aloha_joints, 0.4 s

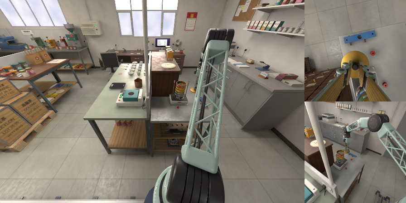R joints 62 57 62 0 61 -92, 497 -890 184, 0 -1 -100, -50 87 -1, 21. Torso joints 224. Base. Camera 45 155 805, 59 -50 -63, -65 -76 0
[1.088, 0.993, 1.080, 0.001, 1.060, -1.611, 0.12, 0.224, 0.000, 0.000, 0.000]

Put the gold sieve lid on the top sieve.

[1.073, 0.922, 1.025, -0.002, 1.197, -1.445, 0.00, 0.224, 0.000, 0.000, 0.000]
